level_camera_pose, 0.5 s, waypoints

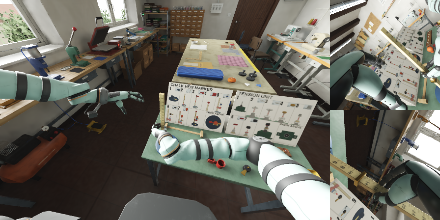R -17 472 360, 31 40 86, -95 6 31, 15, tips 14 25 105, 17 53 106, 3 53 105. L -146 339 375, 41 89 18, -82 45 -36, 81, tips 13 10 103, 18 -89 104, 3 -89 105. Base. Camera 666, 0 70 72, 100 1 0
R496618340531540586405506531015t500500500i500500500m500500500 L463585344541589518418545464081t500500500i500500500m500500500 B500500500

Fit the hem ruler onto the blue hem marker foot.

R496622340531540586405506531000t506544472i499470484m502486492
